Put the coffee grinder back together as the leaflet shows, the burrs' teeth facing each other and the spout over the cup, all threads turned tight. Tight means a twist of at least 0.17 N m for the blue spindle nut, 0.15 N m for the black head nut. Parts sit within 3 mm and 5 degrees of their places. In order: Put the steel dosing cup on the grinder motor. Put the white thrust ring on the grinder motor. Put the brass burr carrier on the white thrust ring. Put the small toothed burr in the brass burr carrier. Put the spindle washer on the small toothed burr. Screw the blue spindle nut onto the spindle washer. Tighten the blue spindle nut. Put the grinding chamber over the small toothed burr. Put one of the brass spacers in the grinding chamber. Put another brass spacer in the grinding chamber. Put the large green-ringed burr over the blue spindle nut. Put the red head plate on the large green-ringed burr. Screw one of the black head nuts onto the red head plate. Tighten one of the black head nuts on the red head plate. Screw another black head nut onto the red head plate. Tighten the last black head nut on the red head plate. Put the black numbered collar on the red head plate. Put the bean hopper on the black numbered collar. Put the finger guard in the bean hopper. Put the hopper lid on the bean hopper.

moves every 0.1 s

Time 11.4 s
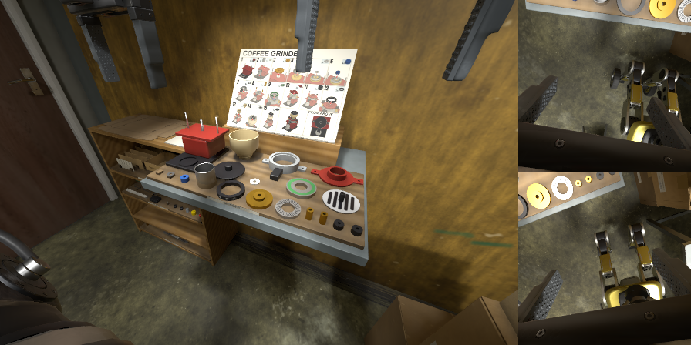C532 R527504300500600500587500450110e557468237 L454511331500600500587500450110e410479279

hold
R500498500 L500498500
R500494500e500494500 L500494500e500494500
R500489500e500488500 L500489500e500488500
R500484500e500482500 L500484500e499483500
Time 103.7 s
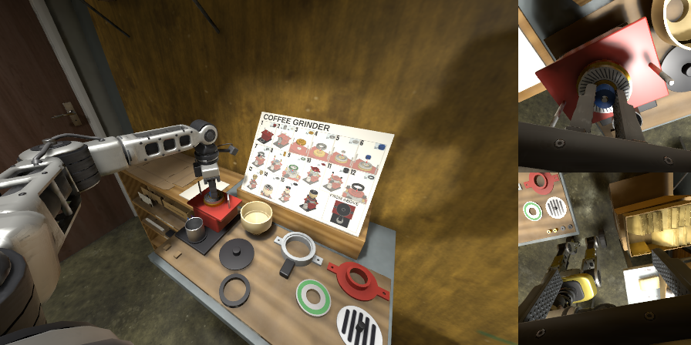C533 R591504247500600500586500449110e599483184 L459603374500600500524500403023e412543319

L499500500500551500500
L499500500500551500500
L499500500500550500500
L499500500500550501500
L499500500500551501500e501498501
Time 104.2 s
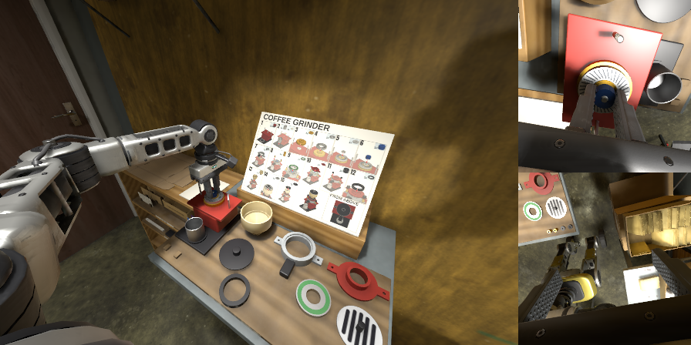C533 R590504247500600500586500449110e599483184 L459603374500600500435500424023e412543319

L499500500500551500500
L499500501500552500500
L500500500500549500500
L500500500500532500500
L500500499500513500490
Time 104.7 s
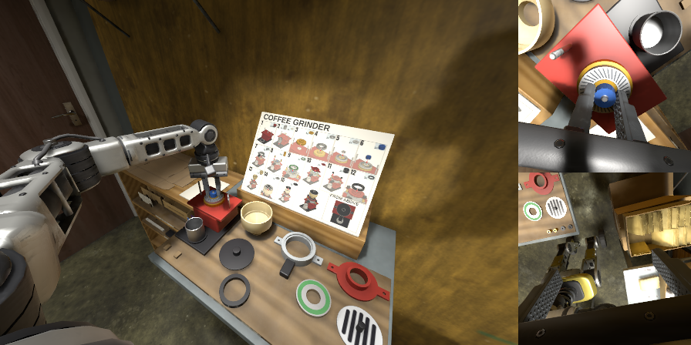C533 R590504247500600500586500449110e599483184 L459603374500600500400500495024e413543319

L500500500500503500490
L500500500500501500490
hold
hold
L500500500500501500510
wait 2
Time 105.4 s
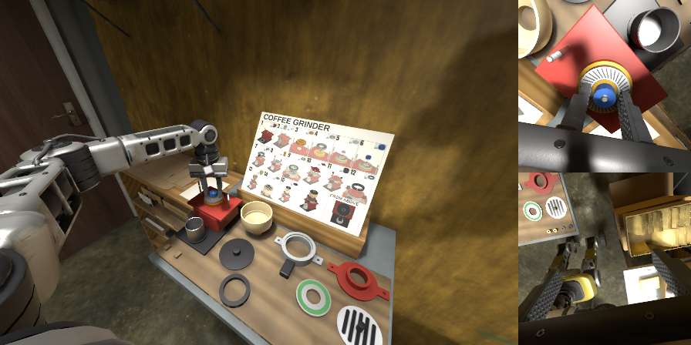C533 R590504247500600500586500449110e599483184 L459603374500600500400500497034e413543320

hold
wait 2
L500490499
L502480499
L510471495e502488503
L520468491
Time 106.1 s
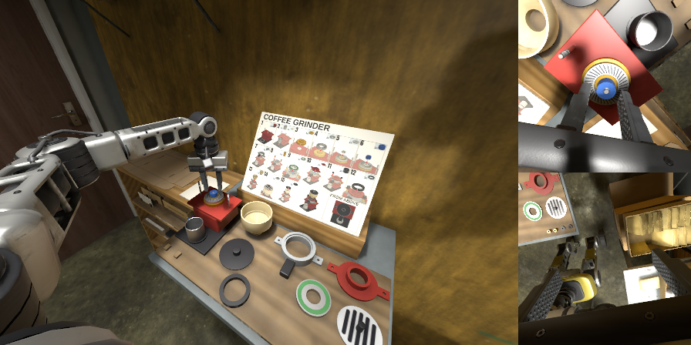C533 R590504247500600500586500449110e599483184 L461595373500600500400500498034e413540320

L532476485
L542487481
L546498479
L547505478500500500540
L546511478500500500540
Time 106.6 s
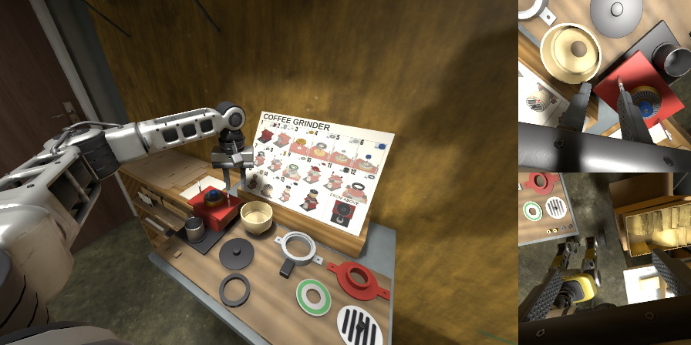C533 R590504247500600500586500449110e598483184 L483589363500600500400500498036e422540325

L545515479500500500540
L544519479499500500540
L544520479500500500534e530507507
L543522480
L541524481
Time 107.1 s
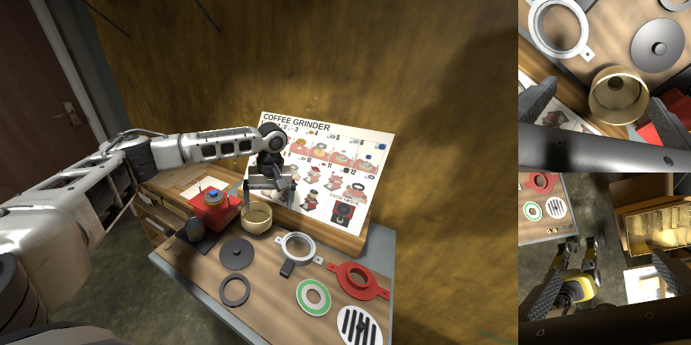C533 R590504247500600500586500449110e599483184 L507599352500600500400500497110e439544329

L540527481
L538528482
L532528485
L525526488
L516521492
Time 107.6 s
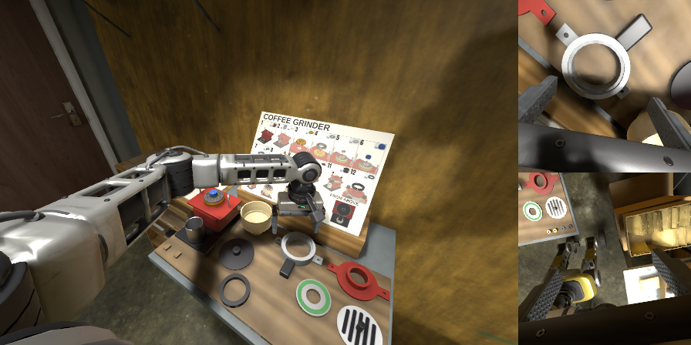C533 R590504247500600500586500449110e599483184 L525614343499600500400499497110e455553328

L509517496
L504509498
L501503499
hold
hold
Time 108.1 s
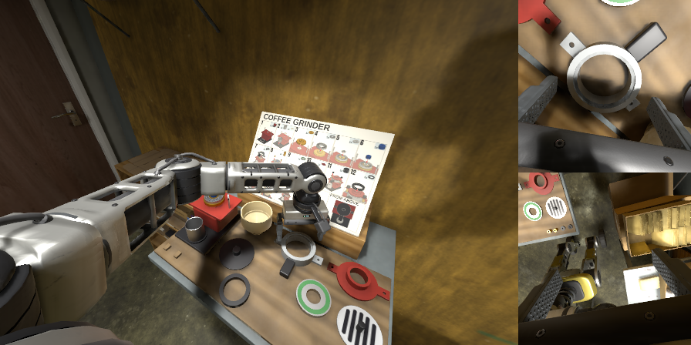C533 R590504247500600500586500449110e599483184 L528618342500600500400500498110e458555327

L500509500
L500518499
L500523499
L500521499
L500517500
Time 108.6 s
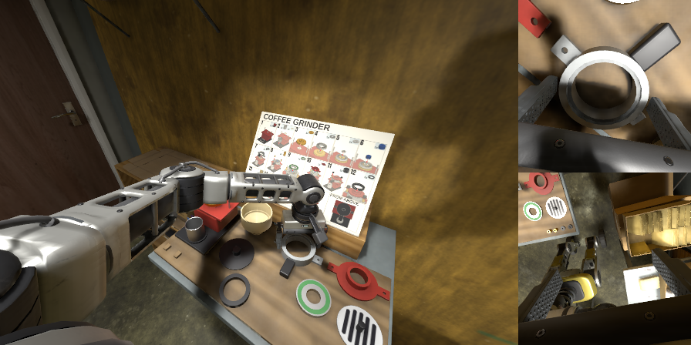C533 R590504247500600500586500449110e599483184 L528628342500600500400500498110e459559326

L500512500
L500508500e502500500
L500504500
hold
L500500500
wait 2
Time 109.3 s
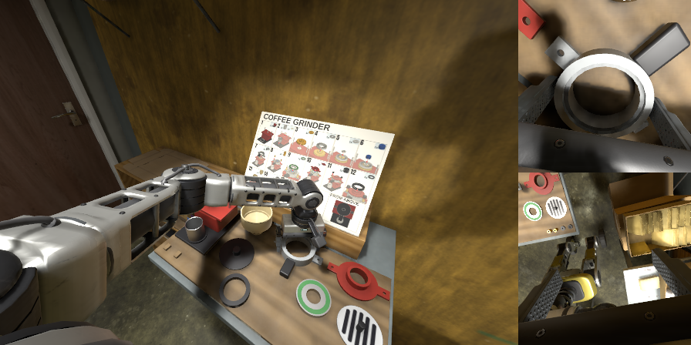C533 R590504247500600500586500449110e599483184 L528631342500600500400500498110e459560326

L500500500500500500460
L500500500500500500460
L500500500500500500460
hold
hold
hold
L500500500500500500460
L500500500500500500490
L500500500500500500490
L500500500500500500490
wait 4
L500490500
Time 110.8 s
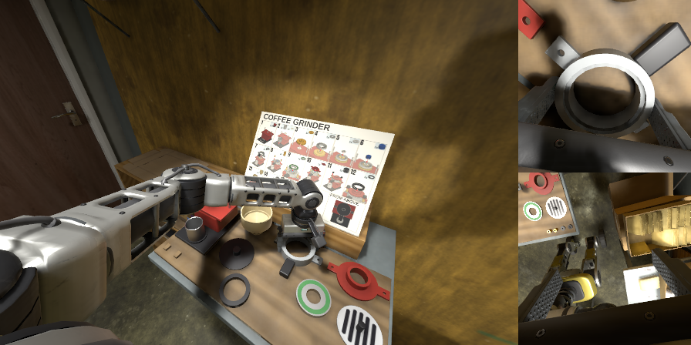C533 R590504247500600500586500449110e599483184 L528631342500600500400500498104e459560326

L500478500
L501464501
L499456500
L496450502
L490449505
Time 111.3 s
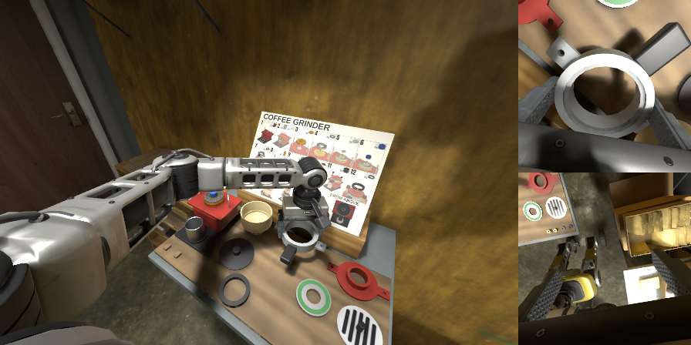C533 R590504247500600500586500449110e599483184 L527612342500600501400500498104e456552328

L483451508
L475455511e477477504
L467462516e471479502
L461469519
L457477520
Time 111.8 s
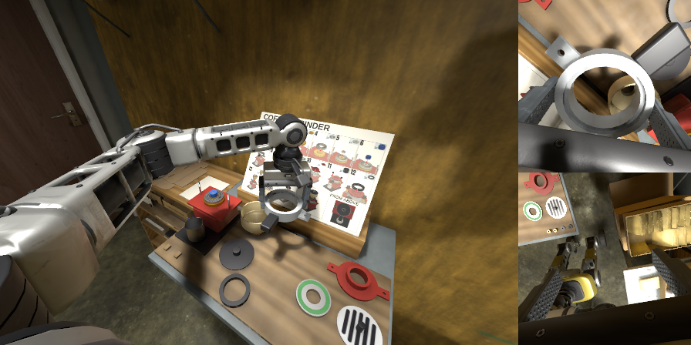C533 R590504247500600500586500449110e599483184 L512590349500600500400500498104e443541330

L455482521
L453488522
L452493523
L452497523
L452500523
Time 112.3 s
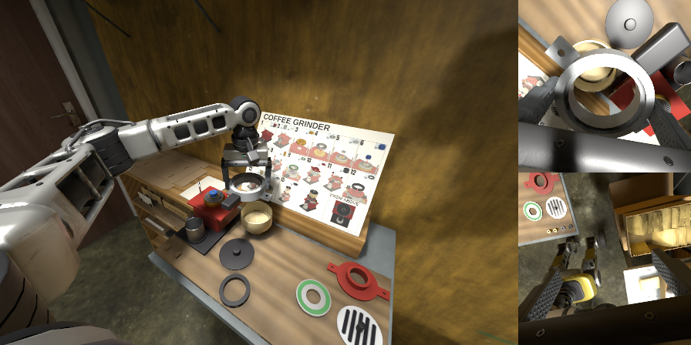C533 R590504247500600500586500449110e599483184 L487584361500600500400500498104e424539326

L452503523e474495489
L453506522
L459508519
L466510516
L476510512
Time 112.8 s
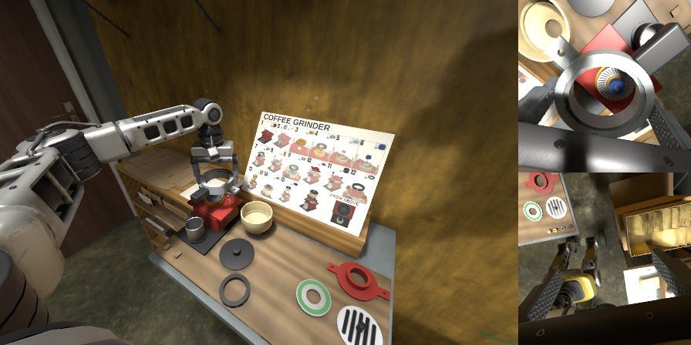C533 R590504247500600500586500449110e599483184 L464588372500600500400500498104e414539320

L484510507
L493506503
hold
hold
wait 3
L500500500
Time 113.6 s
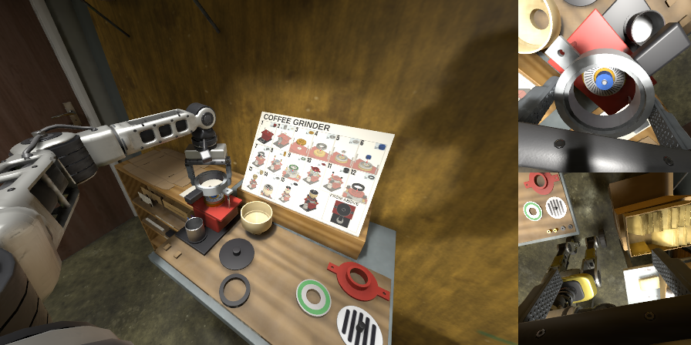C533 R590504247500600500586500449110e599483184 L459591374500600500400500498104e412539320

L500502500
L500504499499500500500
L500505499
L500505500
L500505500
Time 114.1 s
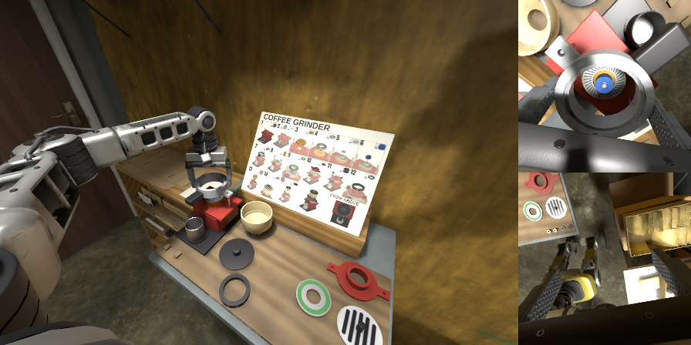C533 R590504247500600500586500449110e599483184 L459594374500600499400500498104e412540320

L500505500
L500504500
L500504500
L500505499
hold
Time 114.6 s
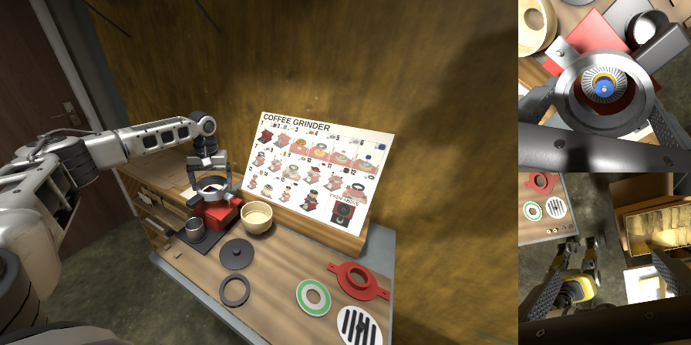C533 R590504247500600500586500449110e599483184 L459597374500600500400500498104e412541320

L500500500
hold
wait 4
L500500500
L500501500
L500501500
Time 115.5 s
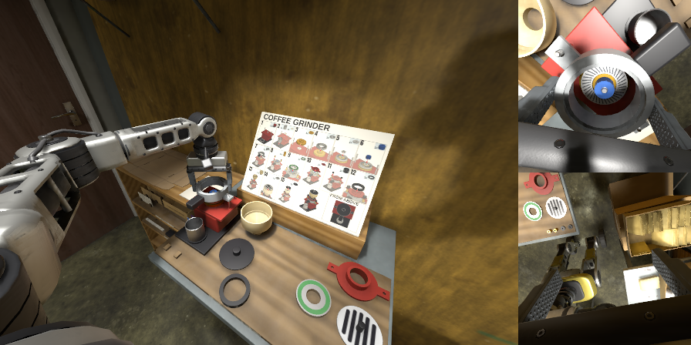C533 R590504247500600500586500449110e599483184 L459598374500600500400500498104e412541320

L500501499
L500502499
L500502500
L500503500
L500504500
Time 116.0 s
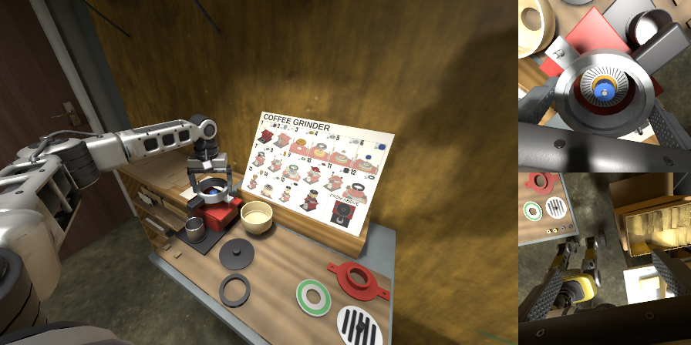C533 R590504247500600500586500449110e599483184 L459599374500600500400500498104e413542320

L500505500
L500505500
L500505500
L500504500
L500504499
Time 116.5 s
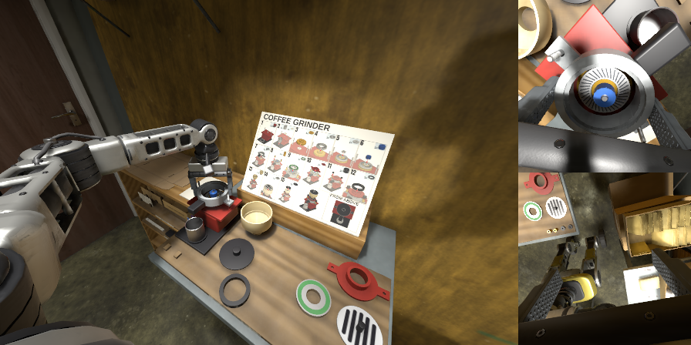C533 R590504247500600500586500449110e599483184 L459603374500600499400500498104e413543320

L500504499
L500505500
L500505500
L500505500
L500504500
